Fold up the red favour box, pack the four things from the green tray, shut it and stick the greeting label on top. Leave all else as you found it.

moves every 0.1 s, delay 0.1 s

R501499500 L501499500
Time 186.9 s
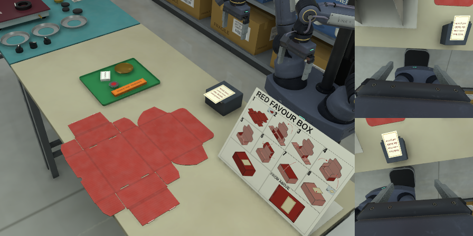C541 R566692602500600500446500584110e620645658 L610692534500600500447500585110e688643527

R501497500 L501498500
R501493500e500493500 L501493500e500493500
R501487500e500486500 L501487501e500486500
R502481500e500481500 L501481501e500481500
R502476501e500480500 L502476500e500480500
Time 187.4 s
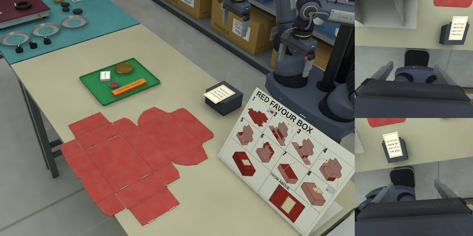C541 R566686602500600500446500584110e620640658 L610687534500600500447500585110e688638527

R501474501e499480500 L502474500e500480500
R501475500e499480499 L501475500e499480500
R501480500e500480499 L501480500e499480500
R501480500e500479500 L501481500e500479500
R501480501e500479501 L501480501e500479500
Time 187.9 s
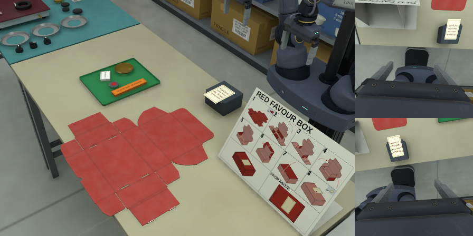C541 R566674602500600500446500584110e620629657 L610674534500600500447500585110e688627527

R501477501e500479500 L501477501e500479500
R502478500e500479500 L501478500e500479500
R502480500e500479500 L501480500e500479500
R501479500e500479500 L501479500e500478500
R501479500e500479500 L502479501e500479500
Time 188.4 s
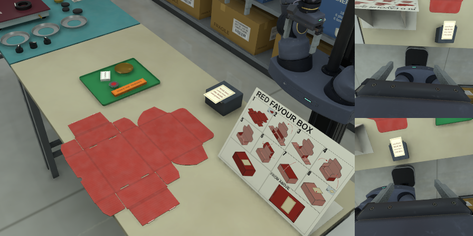C541 R566662602500600500446500584110e620617658 L610663534500600500447500585110e688615527

R501478500e500479500 L501478501e500479500
R501480500e500479500 L501481500e500479500
R501485501e501479501 L501485500e501479500
R501491501e501486501 L502491500e501486500
L502496500
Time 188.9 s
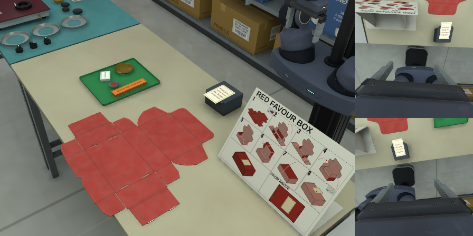C541 R566654602500600500446500584110e620607658 L610654534500600500447500585110e688605527

hold
R502499500
hold
hold
B502501499
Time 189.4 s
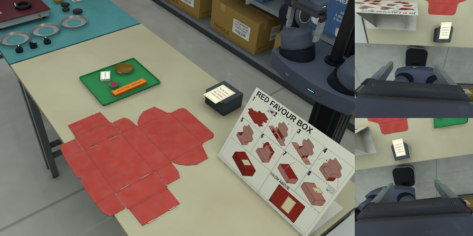C541 R566653602500600500446500584110e620607658 L610654534500600500447500585110e688605527

B510503493
B522505484
B534508475
B545511468
B554513462
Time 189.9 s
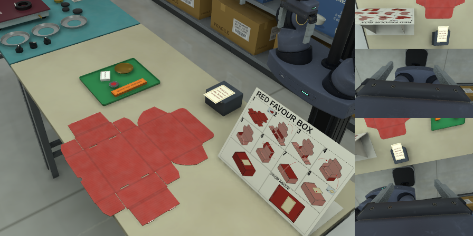C541 R557653600500600500452500588110e614607651 L596654529500600500453500588110e673605516

B558514459
B559514458
B559514457
B555513460
B550512465
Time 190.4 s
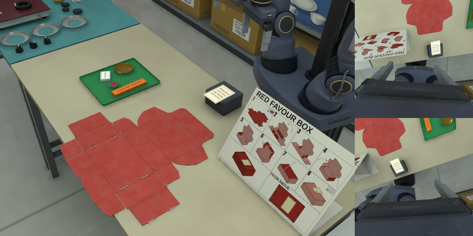C541 R534654596500600500467500594110e599607638 L561654520500600500468500595110e635605496

B540510471
B528507479
B516504489
hold
hold
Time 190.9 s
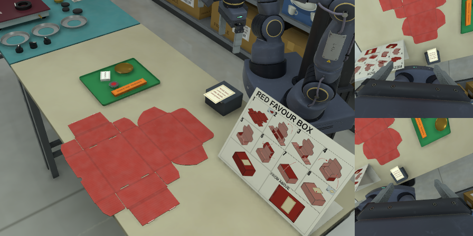C541 R524653596500600500473500596110e593607634 L547654518500600500474500597110e619605489

hold
hold
hold
hold
hold
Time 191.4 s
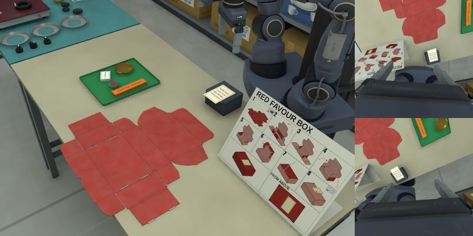C541 R524654596500600500473500596110e592607634 L547654518500600500474500597110e619605489

R487519481498498502460 L492519485499498501460
R472539462497496504460 L481539470499495503460
R464548452496494505460 L475548463499494503460
R465546453495494505500 L476546464498494503500
R467545454495495505460 L477546465498494504460
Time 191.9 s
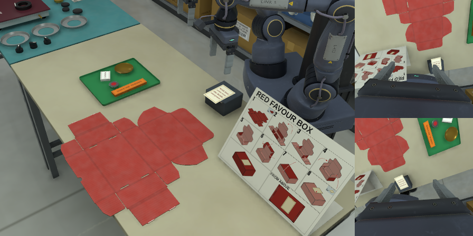C541 R510672578495600494466503594087e576609628 L537673504497600498466501594087e615606487

R468544455495495506460 L478545466498495504460
R466546453495494506460 L478546464498495504460
R466545454495495506460 L478545465498494504460
R466546454495495506460 L477546465498494504460
R466545454495494506470 L477546465498494504470
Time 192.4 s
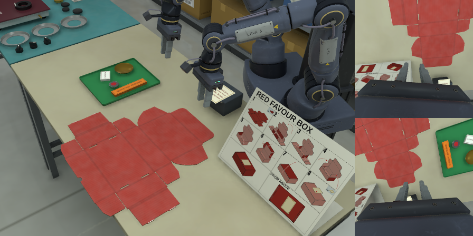C541 R492697554487598486457507590015e553618616 L524698485491599494456501590015e602609486

R466545454495494506500 L477546465498494504500
R466545455495495506500 L477545465498494504500
R467544455495495506500 L477544466498495504500
R467544454495495506500 L476544465498495504500
R466545455496495506500 L476545465498494504500
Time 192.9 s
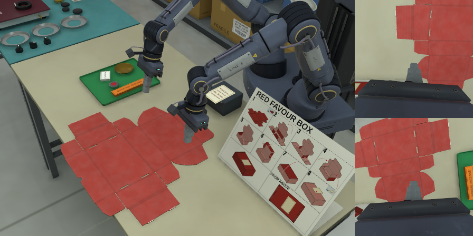C541 R473722529480595476447510584000e534637597 L511723466486599490447501585000e583621481

R468542459496495505500 L478542468498494504500
R481526474497497504500 L487526481499497503500
R493509491 L496508494
hold
hold
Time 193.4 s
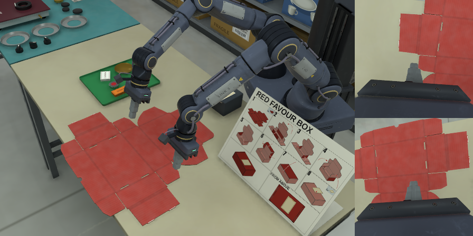C541 R464734517476593472443510581000e528651588 L505735457483598488443500582000e575629478

hold
hold
hold
R501498501
hold
L500499501
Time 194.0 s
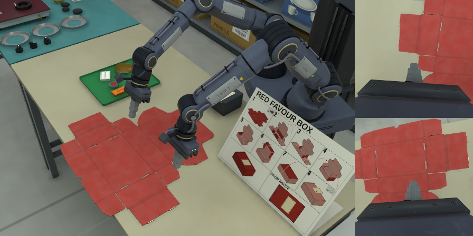C541 R464734517476593471443510581000e528651588 L505735457483598488442500582000e575629478

hold
hold
R500521501 L501521501
R500544501e489528497 L500543501
R500555501e488534495 L500553500
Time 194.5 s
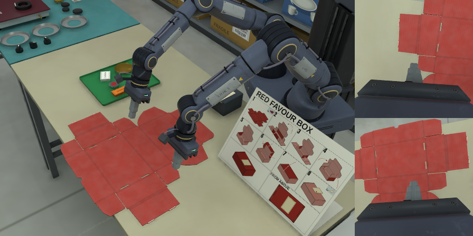C541 R464740518476593472443510581000e526656587 L505741457483598488443500582000e571634478

R501549500 L500549500
R502534501 L502535500
R502518501 L502518501
R501506501 L501506501
R501502501 L501502501
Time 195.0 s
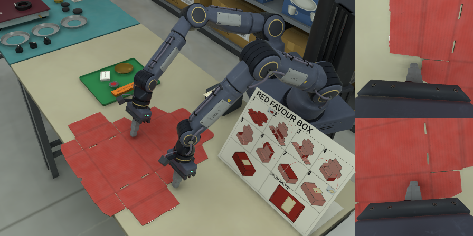C541 R464759517476593471443510581000e524665585 L504760457483598488442500582000e564643477

hold
hold
R501503501 L499501504
R501504500 L497499506
L495499509
R501505500 L495499508
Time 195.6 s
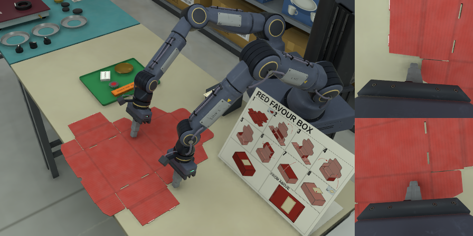C541 R464759517476593471443510581000e524666585 L503760458483598488442500582000e563644478

L498497504
L500494502
L499486503502500501500
L498478505504500503500
L494472510509500507500
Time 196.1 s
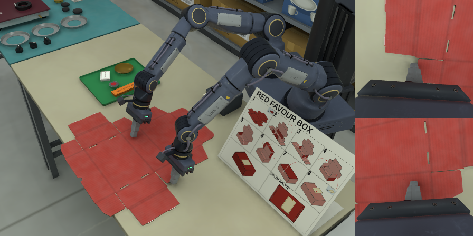C541 R463759517476593471443510581000e524666585 L502756460482598490442498582000e566640477

L490472516513500509500
L486476523512500509500
L484484529510500508500
L480496534
L477506535502500501500
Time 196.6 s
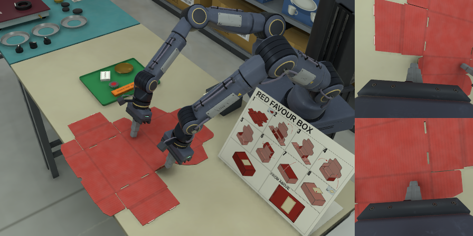C541 R463759517476593472443510581000e524666585 L496745471469595508444475579000e571637472

L479512531
R501504501 L483518525
R501499501 L488521519
R499493503 L492522514
R485484518504500503500 L496516507500500501500
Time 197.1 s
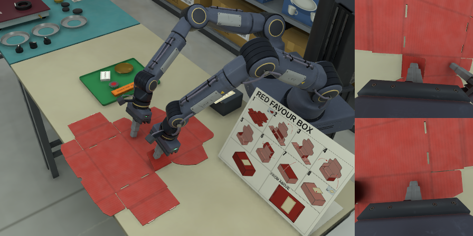C541 R463759518476593472443510581000e524665585 L486754485469595508444475579000e561645480

R471479534508500506500 L499511504
R466484543506500505500 L500508502
R467495546503500502500 L501507501
R469507544
R473516538 L501506500
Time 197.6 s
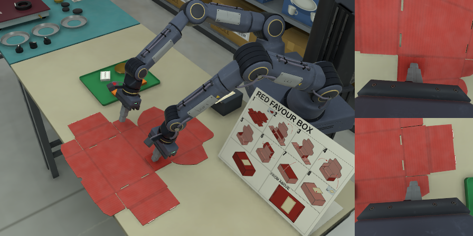C541 R448753537470593479443500582000e521667594 L485758486468594508444474579000e560647480

R485517521
R496513506
R504506495
R506501494
R504497495
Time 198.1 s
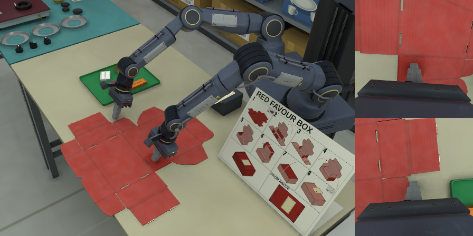C541 R443760544471593479442500582000e520672595 L485758486468594509444474579000e560648480

R502494497
R503487496498500499500
R505478494496499497500 L501506501
R509472489491499493500
R513472484487500491500
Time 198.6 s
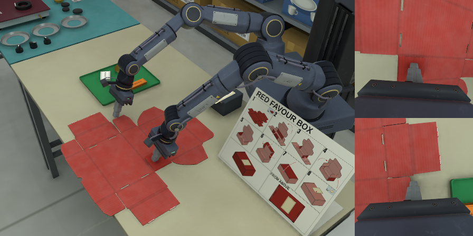C541 R444753543473593476442504582000e521668598 L485758486468594508444474579000e560648480

R519477478487500491500
R523485475490500492500
R527497470494499495500
R528509467e501501491
R528521467500499498500
